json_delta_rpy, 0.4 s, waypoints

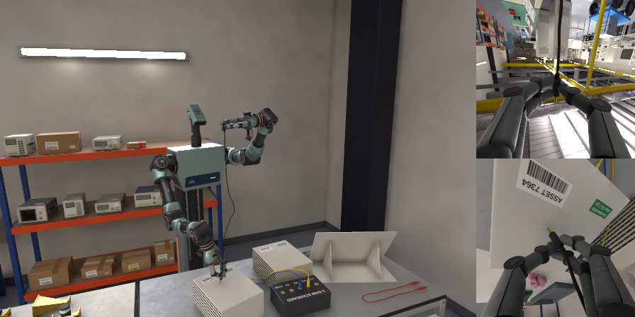R 608 -158 183, 15 33 -93, -51 84 21, 0, tips 0 -7 143, 12 14 146, -12 -1 143. L 631 -125 847, 9 -99 -9, 100 9 0, 5, tips 0 13 144, 12 -10 146, -12 -10 146. Base. Camera 1623 -703 939, -83 53 -19, 54 84 -2

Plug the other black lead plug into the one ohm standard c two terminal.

{"right": {"position": {"x": -0.7, "y": 0.5, "z": 18.4}, "rotation": {"roll": 0.3, "pitch": -0.4, "yaw": -0.2}, "thumb": {"thumb_x": 0.0, "thumb_y": 18.7, "thumb_z": -11.5}, "index": {"index_x": 0.0, "index_y": -19.5, "index_z": -8.8}, "middle": {"middle_x": 0.0, "middle_y": -9.3, "middle_z": -5.4}}, "left": {"position": {"x": -0.6, "y": -0.3, "z": 0.1}, "grip": 0.00, "thumb": {"thumb_x": 0.0, "thumb_y": -23.0, "thumb_z": -12.1}, "index": {"index_x": 0.0, "index_y": 18.8, "index_z": -9.8}, "middle": {"middle_x": 0.0, "middle_y": 19.0, "middle_z": -9.2}}, "base": {"forward": 0.1, "left": -0.5, "turn_left": 0.0}}
